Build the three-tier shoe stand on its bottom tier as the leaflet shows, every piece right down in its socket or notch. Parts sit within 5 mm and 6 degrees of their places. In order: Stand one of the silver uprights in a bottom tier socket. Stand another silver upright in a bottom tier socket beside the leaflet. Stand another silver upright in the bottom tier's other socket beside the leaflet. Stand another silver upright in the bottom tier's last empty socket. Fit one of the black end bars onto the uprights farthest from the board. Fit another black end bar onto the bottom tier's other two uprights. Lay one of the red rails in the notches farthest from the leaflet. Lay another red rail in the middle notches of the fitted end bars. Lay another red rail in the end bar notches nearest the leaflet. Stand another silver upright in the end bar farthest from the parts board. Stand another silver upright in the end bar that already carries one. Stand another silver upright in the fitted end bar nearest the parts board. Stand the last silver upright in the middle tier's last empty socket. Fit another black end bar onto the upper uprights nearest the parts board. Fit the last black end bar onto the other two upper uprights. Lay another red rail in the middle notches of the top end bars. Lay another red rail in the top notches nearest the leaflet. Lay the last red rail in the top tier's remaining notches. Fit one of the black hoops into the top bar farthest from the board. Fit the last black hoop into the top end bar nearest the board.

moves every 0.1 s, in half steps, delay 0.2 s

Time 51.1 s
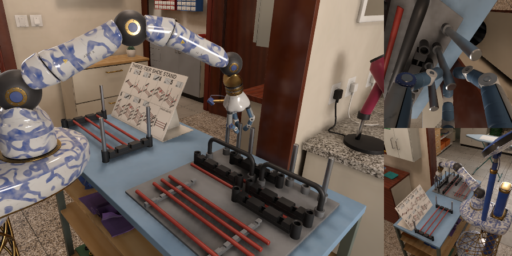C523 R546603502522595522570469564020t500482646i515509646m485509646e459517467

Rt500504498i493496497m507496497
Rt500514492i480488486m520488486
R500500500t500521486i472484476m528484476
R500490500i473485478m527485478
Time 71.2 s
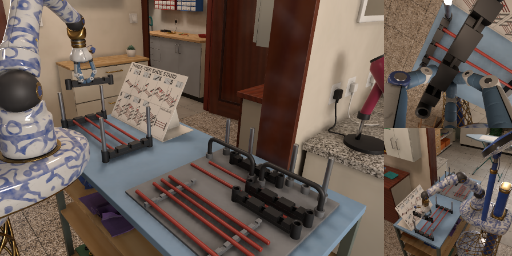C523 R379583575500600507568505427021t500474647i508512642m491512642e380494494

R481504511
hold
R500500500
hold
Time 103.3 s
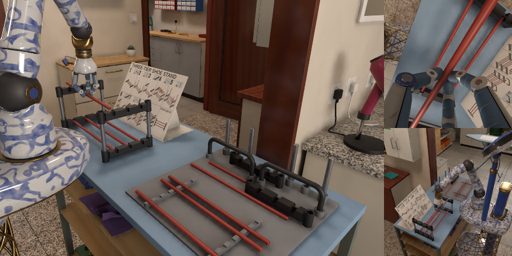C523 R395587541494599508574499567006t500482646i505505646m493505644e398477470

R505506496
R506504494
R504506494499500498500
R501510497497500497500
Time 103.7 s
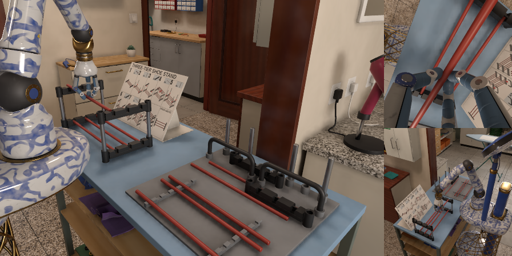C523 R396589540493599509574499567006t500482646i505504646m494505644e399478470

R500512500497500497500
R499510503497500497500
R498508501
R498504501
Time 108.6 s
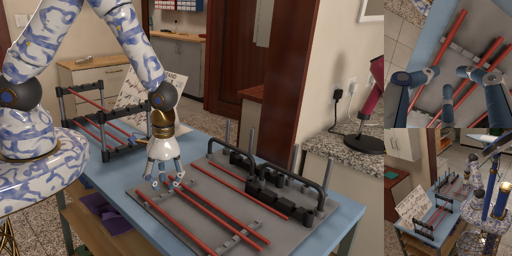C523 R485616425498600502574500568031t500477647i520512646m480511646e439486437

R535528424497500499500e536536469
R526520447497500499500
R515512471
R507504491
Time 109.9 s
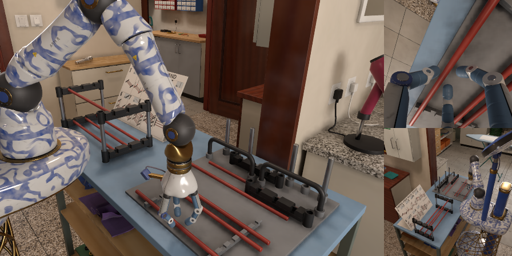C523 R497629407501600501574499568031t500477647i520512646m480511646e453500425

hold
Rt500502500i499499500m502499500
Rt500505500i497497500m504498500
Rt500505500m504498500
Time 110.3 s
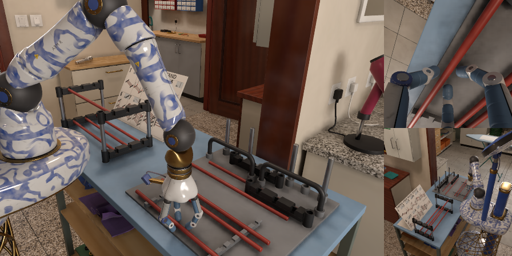C523 R497632408501600501574499568031t500477647i520512646m480511646e454502425

Rt500505500i497498500m504498500
Rt500505500i496498500m504498500
Rt500505500m504498500
Rt500500499i496498500m504497500
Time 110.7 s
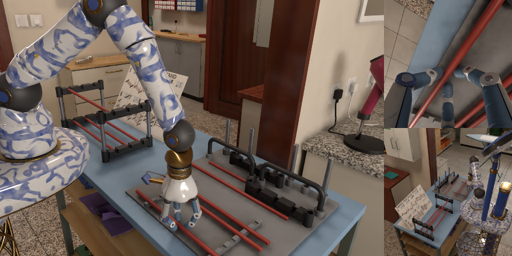C523 R497632408501600501574499568021t500482647i517509646m484509647e454502425

Rt500499499i496497500m500500499
Ri496497500m499500499
Ri496497500
Ri495497500
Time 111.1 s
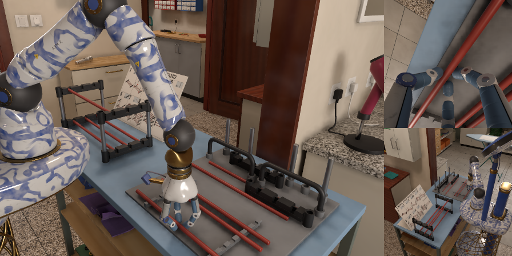C523 R497632408501600501574499568017t500482647i513508647m486508647e454502425

Ri495496500
Ri494496499
Ri494495499
Rt500505498i492494495m505497498
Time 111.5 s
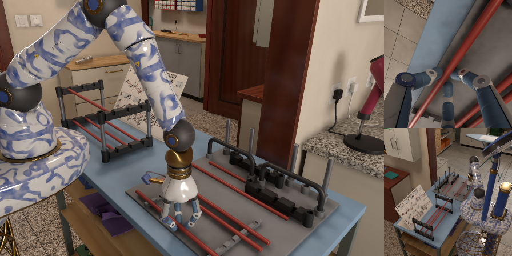C523 R497632408501600501574499567016t500481647i510507648m485509646e454502425

Rt500511495i486491490m512493494
R499498498t500516492i481487484m518490489
R499490498i484488487m514492491
R498480501
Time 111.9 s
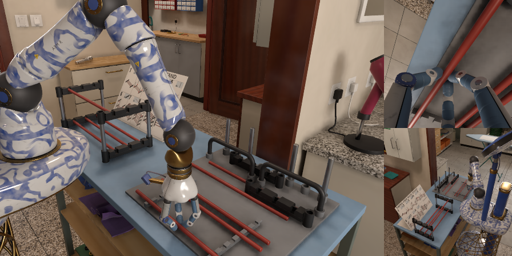C523 R497632408501600501574499568008t500482646i504506646m490506644e454502425

R498474501t500515493
R500472500
R502470499
R500472500
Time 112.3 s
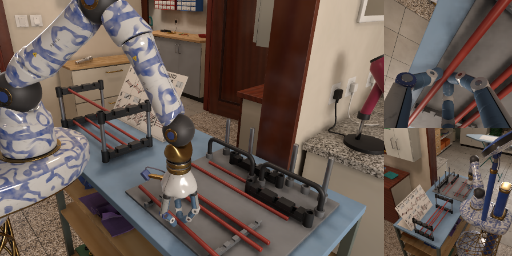C523 R496628407501600501574499568006t500483646i503506645m492505643e453500425

R500482500
hold
hold
hold
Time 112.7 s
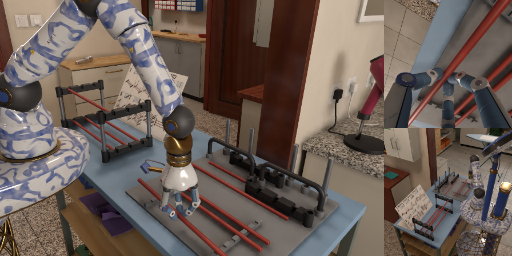C523 R496624407501600501574499568006t500483646i503506645m492505643e450497426

R498482520
R497464541
R493446566
R488438582
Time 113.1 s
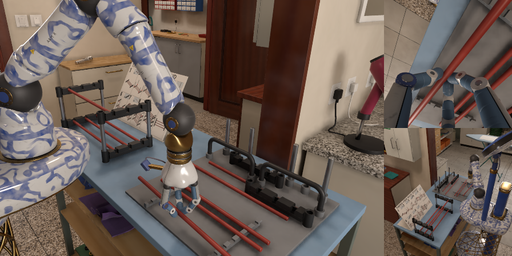C523 R496621410501600501574499568006t500483646i503506645m492505643e449496427

R486434594
R482434595
R478436595
R474440596
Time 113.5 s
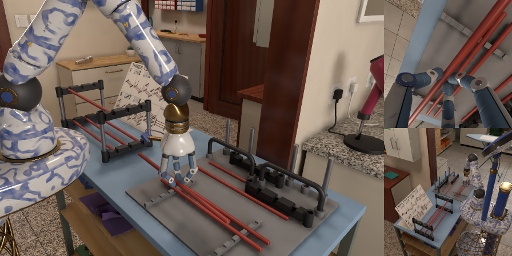C523 R494609427501600500574499568006t500483646i503506645m492505643e441488437

R472444597
R468446598
R464448597503498501500
R461452596
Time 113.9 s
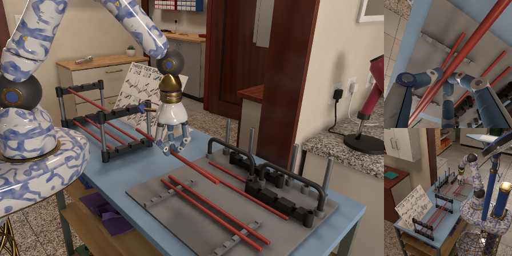C523 R488596447501600500574499568006t500483646i503506645m492505643e428480445

R458454597
R453458597
R449462598
R447466597500498500500
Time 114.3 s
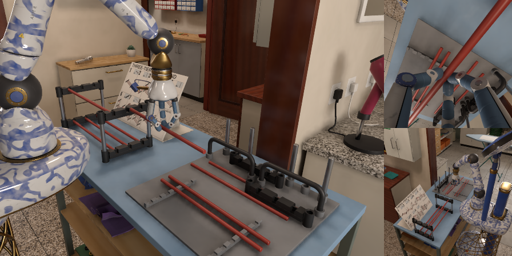C523 R479586467501600500573499568006t500483646i503506645m492505643e417476448

R444468596
R441470597
R437476594503500501500
R435480594
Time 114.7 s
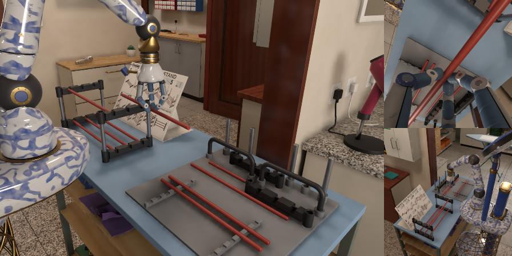C523 R467579487501600500572499569006t500483646i503506645m492505643e409474450

R434484591
R430486592503498501500i486487489
R426492591
R425496590
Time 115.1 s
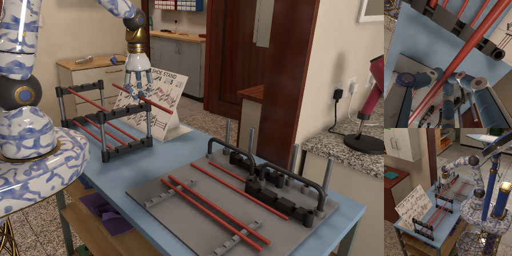C523 R453575506501600500572499569006t500483646i503506645m492505643e405473453

R424500586500498500500
R423504584
R419508583
R420512581
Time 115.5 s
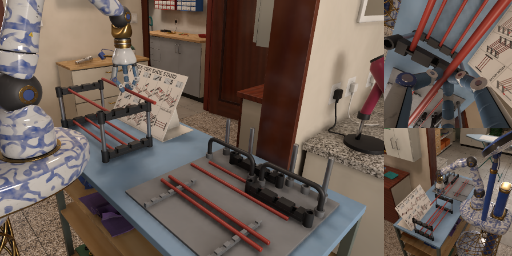C523 R437575524501600500571499570006t500483646i503506645m491505643e404474459

R418518581
R421522578503498501500
R426526572
R433530564
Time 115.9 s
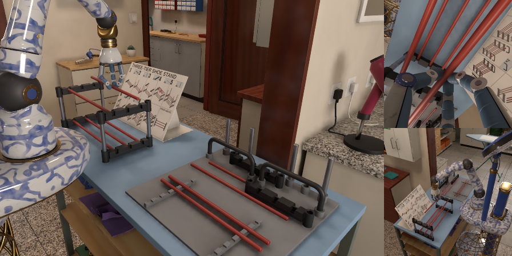C523 R420578541501600500571499570006t500483646i503506645m491505643e403478469

R453528546502498499500
R472524529
R489514512
hold
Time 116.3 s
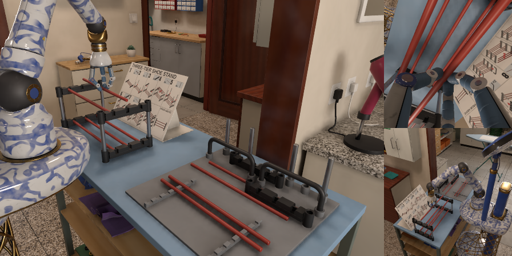C523 R408583552501600500570499571006t500483646i503506645m491505643e401483480

hold
hold
hold
R499498498
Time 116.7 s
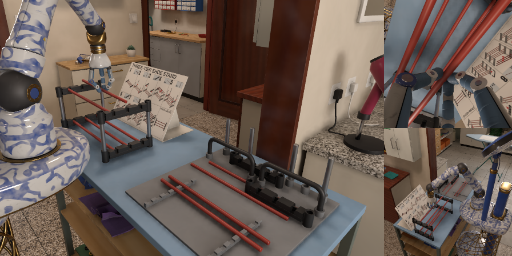C523 R407585553501600500570499571006t500483646i503506645m491505643e401484482

R496498495
R493500492501498502500
R493500492
R495500491501498502500
R492500490
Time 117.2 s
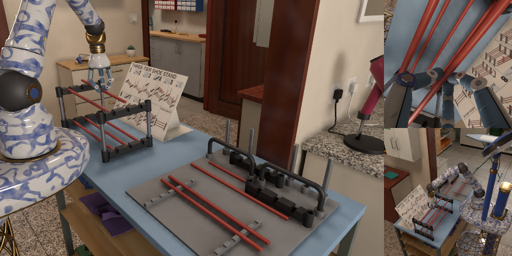C523 R406585553501600501570499571006t500483646i503506645m491505643e401484481

R495502493
R499506496
R500510500503500501500
R500512500
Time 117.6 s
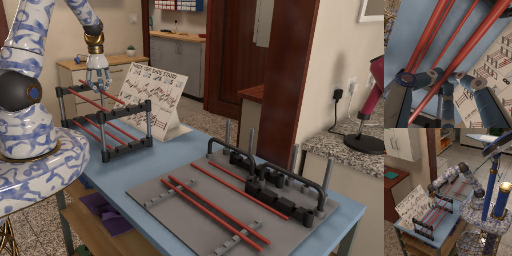C523 R405585551500600501569499572006t500483646i503505645m491505643e401483480

R499512498i487486489
R501512497501500502500
R503510497
R504506494
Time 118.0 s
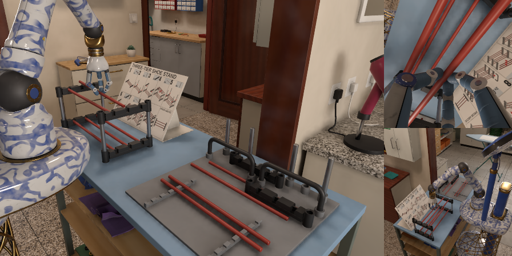C523 R405588551500600502569499572006t500483646i503505645m491505643e401483480

R504504494
R503506497499500498500
R502510499499500496500
R500512500497498497500
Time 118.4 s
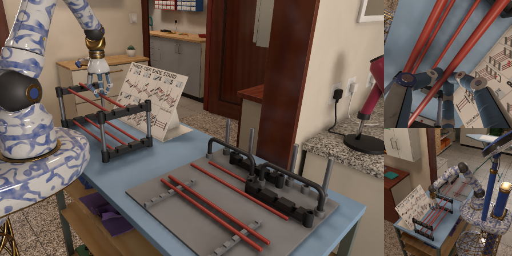C523 R406589550499600502569499572006t500483646i503505645m492505643e402483480

R498510501497498497500
R499508503
hold
hold
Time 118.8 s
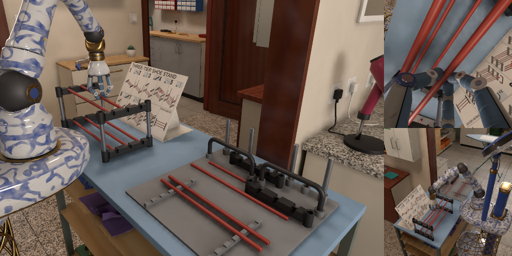C523 R406592550501600501569499573006t500483646i503505645m491505643e401484482

hold
Rt500508497i493493495m506496497
Rt500501500i499500500m501500500
Rt500499500i501500500m499500500
Rt500499500i501501500m499501500
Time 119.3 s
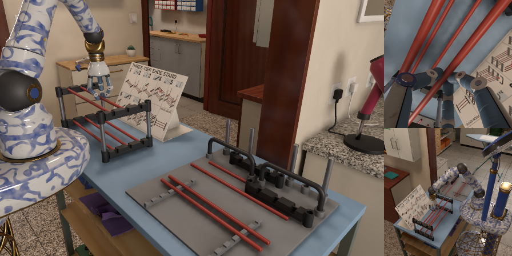C523 R406592550501600501569499572007t500482647i503506645m491505643e401485483

Rt500498499i502500499m498501499
Rt500498499i503501499m498501499
Rt500495499i511504500m495503501
Rt500496500i516505501m494503503
Rt500499500i512504501m494503503
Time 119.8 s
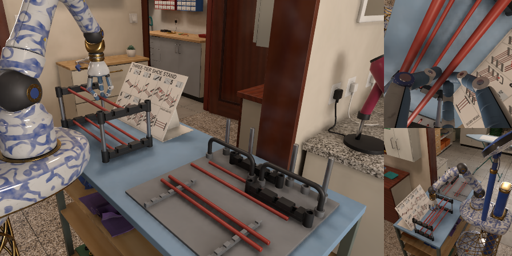C523 R406592550501600501569499572012t500480646i505507645m489507643e401485483

Ri506502501m496502502
R500488500t500500501i503501501m496502501
R500468500
R511456488
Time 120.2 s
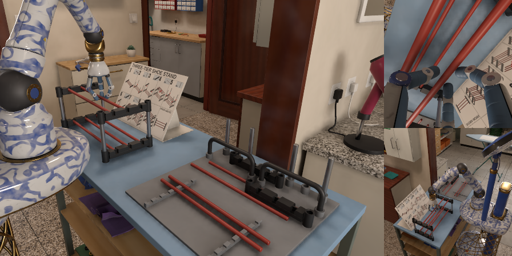C523 R406592550501600501569499573027t500477646i518512646m483510646e401485483

R532458465
R556468440498502501500
R573474424
R579480415
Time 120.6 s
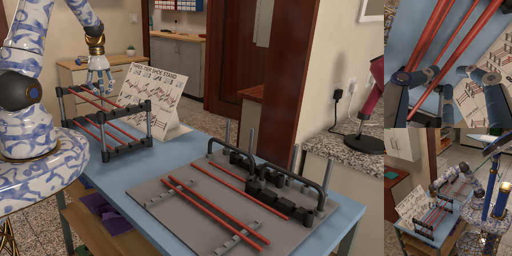C523 R409585547501600501569498573031t500476647i520512647m480511646e401481477

R580486413
R580490408498502501500
R578496409
R577502410
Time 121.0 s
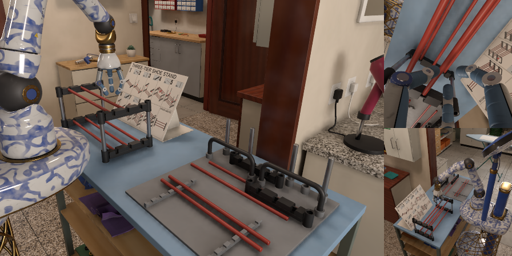C523 R424581531501600501569499572031t500476647i520512647m480511646e402476464

R578508407
R574512409497502499500
R574518409
R572522409498502501500
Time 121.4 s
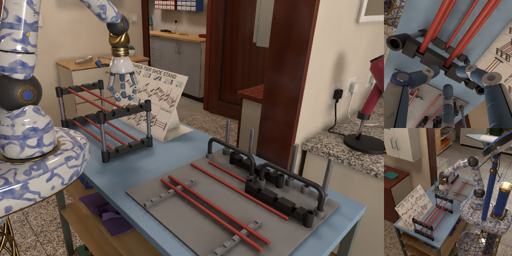C523 R441581512501600501570499571031t500476647i520512647m480511646e403473455

R573528407
R570530408
R568534411497502499500
R568536411
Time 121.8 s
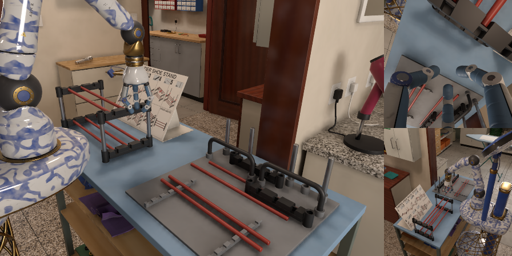C523 R456586493500600501571500571031t500476647i520512647m480511646e407473452

R568540411
R568542409
R567544411497502499500
R567546411
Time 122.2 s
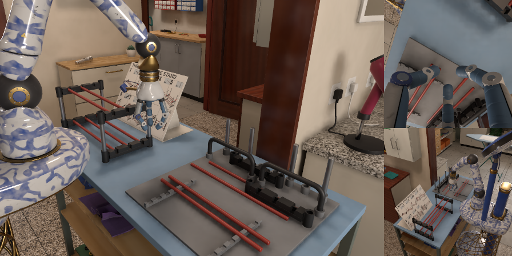C523 R471593475500600500572500570031t500476647i520512647m480511646e416476451

R565546414
R563546414500502500500
R563546414
R565548414
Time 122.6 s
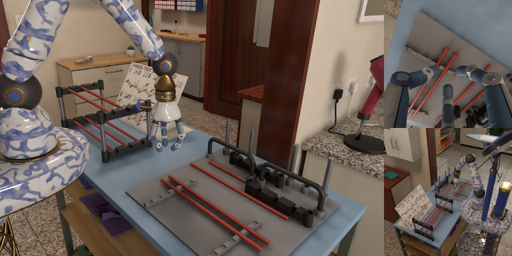C523 R485603456500600500572500569031t500476647i520512647m480511646e430481449

R565550414
R565550414497502499500
R566548416
R558544429
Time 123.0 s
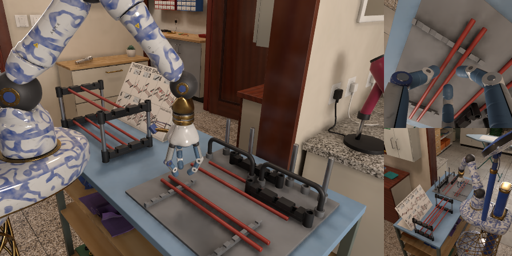C523 R498613438499600500573500569031t500476647i520512647m480511646e444491442

R545536446
R527524469
R513510489
R504502499499502498500
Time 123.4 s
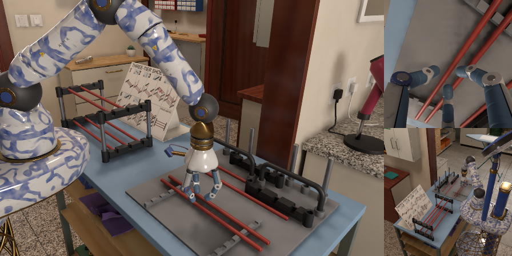C523 R510622423499600500573501568031t500476647i520512647m480511646e455502434

hold
hold
R508518510502500499500
R514538516503500497500
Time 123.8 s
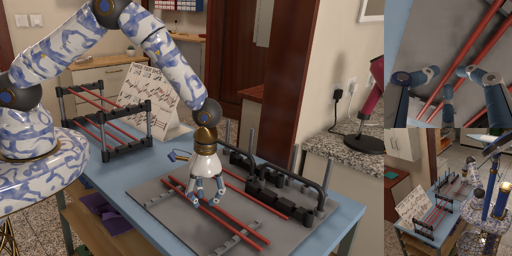C523 R512623421499600500574501567031t500476647i520512647m480511646e456503433

R513544514
R505536507
R501520502500500500500
hold
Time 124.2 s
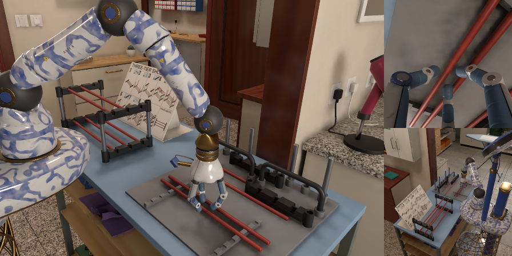C523 R514629424500600501574499567031t500476647i520512647m480511646e459507433

hold
R498500501t500504499i498498500m502499500
Rt500506499i496497500m504498500
Rt500506500
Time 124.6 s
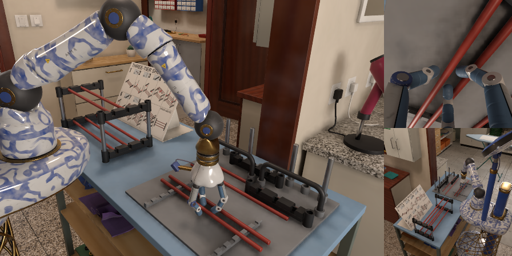C523 R514632424500600501574499567031t500476647i520512647m480511646e460509433

Rt500505500i495498500m504498500
Rt500504500i495498500m504498500
Ri495497500m504498500
Rt500499500i498498500m504497500
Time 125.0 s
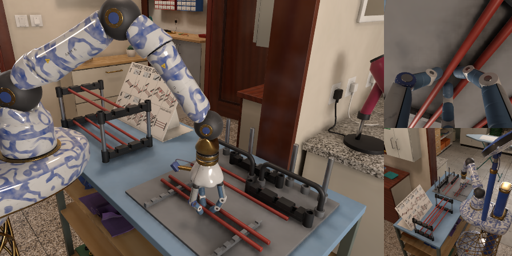C523 R514632424500600501574499567021t500482647i516509647m484510646e460509433

Ri500499500m504497500
Rm504497500
Rt500501499i501500499m505497499
Rm505496499
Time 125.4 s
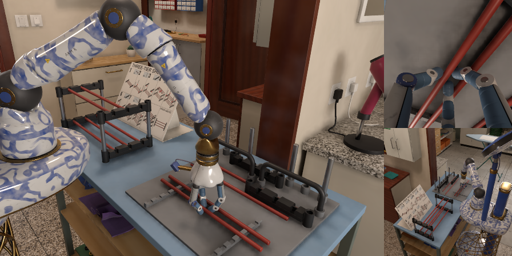C523 R514632424500600501574499567017t500482647i513508647m487508647e460509433

Rm505496499
Rt500501500m505496499
Rm505496499
Rt500504498i496498498m505496496
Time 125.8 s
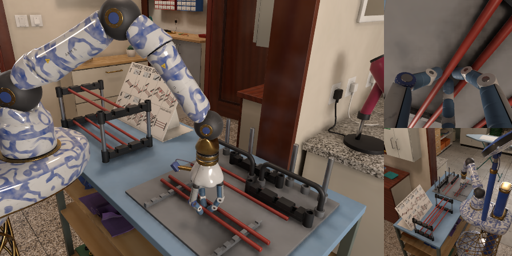C523 R514632424501600501574499567015t500481647i514508646m491506648e460509433

Rt500510496i489494495m511492492
Rt500515493i483490490m517488487
Rt500516492m516487487
R500498500m516487488
R500488500t500516492i489492493
